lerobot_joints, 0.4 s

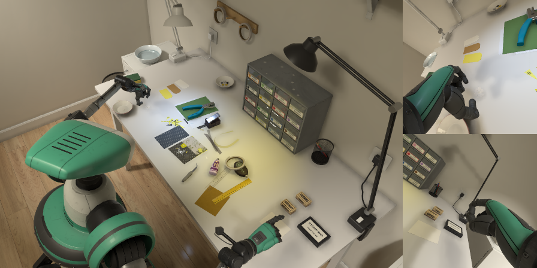R joints -8 43 16 127 20 -33 26, 547 -350 152, 67 -1 -75, 75 1 67, 0, tips 32 78 94, 29 110 122, 5 40 64, -10 37 59, -22 37 54. L joints 40 61 -9 56 58 -57 6, 556 656 48, 4 -9 -100, -87 -49 1, 26, tips 16 -18 107, 16 -75 108, 6 -44 74, -10 -40 66, -22 -39 60. Torso joints 190. Camera -11 -714 1280, 39 58 -72, 83 -56 0
{"right_j1.pos": -7.7, "right_j2.pos": 43.1, "right_j3.pos": 15.9, "right_j4.pos": 126.6, "right_j5.pos": 20.1, "right_j6.pos": -32.5, "right_j7.pos": 26.5, "right_grip.pos": 0, "right_thumb_x.pos": 32.5, "right_thumb_y.pos": 77.8, "right_thumb_z.pos": 93.9, "right_index_x.pos": 28.9, "right_index_y.pos": 109.9, "right_index_z.pos": 121.5, "right_middle_x.pos": 5.2, "right_middle_y.pos": 40.0, "right_middle_z.pos": 63.9, "right_ring_x.pos": -9.9, "right_ring_y.pos": 37.4, "right_ring_z.pos": 58.9, "right_little_x.pos": -22.1, "right_little_y.pos": 37.5, "right_little_z.pos": 54.4, "left_j1.pos": 40.0, "left_j2.pos": 60.6, "left_j3.pos": -8.6, "left_j4.pos": 56.3, "left_j5.pos": 58.0, "left_j6.pos": -56.8, "left_j7.pos": 5.5, "left_grip.pos": 27, "left_thumb_x.pos": 15.8, "left_thumb_y.pos": -18.3, "left_thumb_z.pos": 107.0, "left_index_x.pos": 16.2, "left_index_y.pos": -74.9, "left_index_z.pos": 107.7, "left_middle_x.pos": 6.2, "left_middle_y.pos": -43.6, "left_middle_z.pos": 74.4, "left_ring_x.pos": -10.3, "left_ring_y.pos": -40.1, "left_ring_z.pos": 66.1, "left_little_x.pos": -21.7, "left_little_y.pos": -39.3, "left_little_z.pos": 59.6, "t1.pos": 189.7}

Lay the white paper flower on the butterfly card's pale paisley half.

{"right_j1.pos": -7.7, "right_j2.pos": 43.1, "right_j3.pos": 15.8, "right_j4.pos": 126.6, "right_j5.pos": 20.1, "right_j6.pos": -32.5, "right_j7.pos": 26.4, "right_grip.pos": 0, "right_thumb_x.pos": 32.5, "right_thumb_y.pos": 77.8, "right_thumb_z.pos": 93.9, "right_index_x.pos": 28.8, "right_index_y.pos": 109.9, "right_index_z.pos": 121.6, "right_middle_x.pos": 5.2, "right_middle_y.pos": 40.1, "right_middle_z.pos": 63.8, "right_ring_x.pos": -9.9, "right_ring_y.pos": 36.9, "right_ring_z.pos": 59.5, "right_little_x.pos": -21.8, "right_little_y.pos": 37.2, "right_little_z.pos": 54.3, "left_j1.pos": 42.3, "left_j2.pos": 58.8, "left_j3.pos": -9.3, "left_j4.pos": 52.0, "left_j5.pos": 57.3, "left_j6.pos": -55.6, "left_j7.pos": 3.3, "left_grip.pos": 27, "left_thumb_x.pos": 15.9, "left_thumb_y.pos": -18.2, "left_thumb_z.pos": 107.0, "left_index_x.pos": 16.1, "left_index_y.pos": -75.0, "left_index_z.pos": 107.7, "left_middle_x.pos": 6.2, "left_middle_y.pos": -43.7, "left_middle_z.pos": 75.1, "left_ring_x.pos": -10.4, "left_ring_y.pos": -40.1, "left_ring_z.pos": 66.0, "left_little_x.pos": -21.4, "left_little_y.pos": -39.4, "left_little_z.pos": 59.7, "t1.pos": 189.6}
